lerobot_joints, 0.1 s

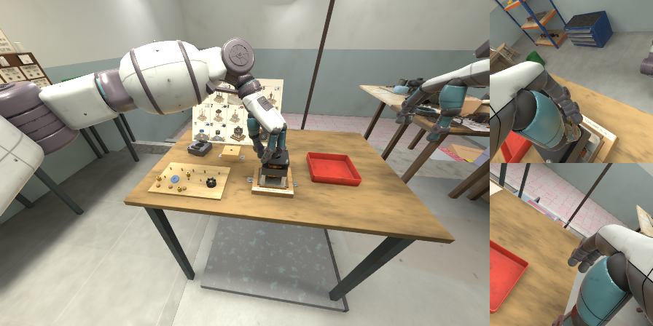R joints -12 105 63 108 83 -70 37, 727 -449 219, -1 0 -100, 100 -5 -1, 90, tips 22 3 153, 34 113 155, 9 113 154. L joints 130 33 -83 96 126 -80 -61, 666 -20 141, 0 -1 -100, 56 83 0, 0, tips 21 -49 153, 34 -68 155, 8 -68 154. Torso joints 277. Base. Head 4 38. Camera 266 6 418, 79 6 -61, 7 -100 0
{"right_j1.pos": -11.6, "right_j2.pos": 105.2, "right_j3.pos": 63.2, "right_j4.pos": 108.2, "right_j5.pos": 82.8, "right_j6.pos": -70.3, "right_j7.pos": 37.0, "right_grip.pos": 75, "right_thumb_x.pos": 21.6, "right_thumb_y.pos": 2.9, "right_thumb_z.pos": 153.3, "right_index_x.pos": 33.9, "right_index_y.pos": 113.1, "right_index_z.pos": 154.7, "right_middle_x.pos": 9.4, "right_middle_y.pos": 112.9, "right_middle_z.pos": 154.3, "left_j1.pos": 129.8, "left_j2.pos": 32.7, "left_j3.pos": -82.8, "left_j4.pos": 95.7, "left_j5.pos": 126.1, "left_j6.pos": -79.9, "left_j7.pos": -61.5, "left_grip.pos": 0, "left_thumb_x.pos": 21.1, "left_thumb_y.pos": -49.2, "left_thumb_z.pos": 152.8, "left_index_x.pos": 34.3, "left_index_y.pos": -67.9, "left_index_z.pos": 154.8, "left_middle_x.pos": 8.2, "left_middle_y.pos": -67.8, "left_middle_z.pos": 154.3, "t1.pos": 276.7, "forward.pos": 0.0, "left.pos": 0.0, "turn_left.pos": 0.0, "pan.pos": 4.3, "tilt.pos": 37.9}

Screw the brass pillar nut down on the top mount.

{"right_j1.pos": -11.6, "right_j2.pos": 105.1, "right_j3.pos": 63.2, "right_j4.pos": 108.4, "right_j5.pos": 82.8, "right_j6.pos": -70.3, "right_j7.pos": 37.1, "right_grip.pos": 76, "right_thumb_x.pos": 21.6, "right_thumb_y.pos": 2.5, "right_thumb_z.pos": 153.2, "right_index_x.pos": 33.8, "right_index_y.pos": 113.5, "right_index_z.pos": 154.7, "right_middle_x.pos": 9.4, "right_middle_y.pos": 113.1, "right_middle_z.pos": 154.3, "left_j1.pos": 129.6, "left_j2.pos": 25.3, "left_j3.pos": -82.7, "left_j4.pos": 87.7, "left_j5.pos": 129.7, "left_j6.pos": -97.1, "left_j7.pos": -84.5, "left_grip.pos": 0, "left_thumb_x.pos": 22.2, "left_thumb_y.pos": -56.4, "left_thumb_z.pos": 150.7, "left_index_x.pos": 32.6, "left_index_y.pos": -63.3, "left_index_z.pos": 152.6, "left_middle_x.pos": 8.2, "left_middle_y.pos": -64.7, "left_middle_z.pos": 152.3, "t1.pos": 277.1, "forward.pos": -0.1, "left.pos": 0.0, "turn_left.pos": 0.0, "pan.pos": 4.2, "tilt.pos": 37.9}
